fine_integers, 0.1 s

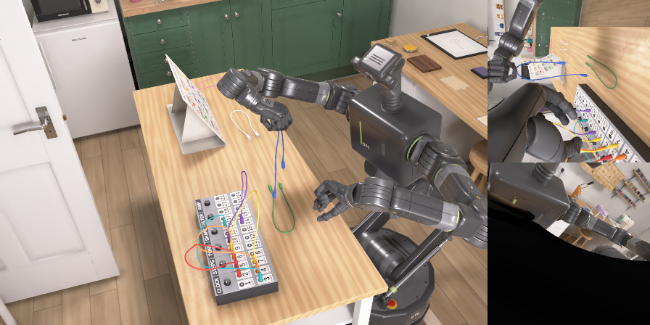R 454 -68 348, -13 11 -98, -75 64 17, 0, tips 18 39 107, 19 51 108, 7 45 63, -10 43 56, -22 42 51. L 513 225 272, 56 -32 -77, 50 87 0, 24, tips 15 -27 124, 24 -67 125, 6 -67 125, -9 -40 66, -21 -39 60. Base. Camera 1099 955 1213, -35 -70 -63, -87 49 -6
45364,-6845,34787,12791,-27789,-2445,0,1763,3937,10675,1914,5114,10809,690,4455,6331,-1015,4263,5552,-2189,4208,5077,51259,22524,27222,6380,23740,-2337,2436,1511,-2716,12410,2405,-6652,12530,636,-6652,12533,-949,-4024,6649,-2131,-3876,5975,0,0,0

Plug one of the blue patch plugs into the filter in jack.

45364,-6846,34794,12793,-27791,-2441,0,2109,6079,9161,2414,3210,9208,690,4457,6322,-1069,4210,5606,-2146,4206,5073,51247,22525,27231,6374,23740,-2355,2425,1498,-2647,12449,2405,-6634,12526,640,-6621,12509,-948,-4022,6601,-2108,-3878,5951,0,2,-2
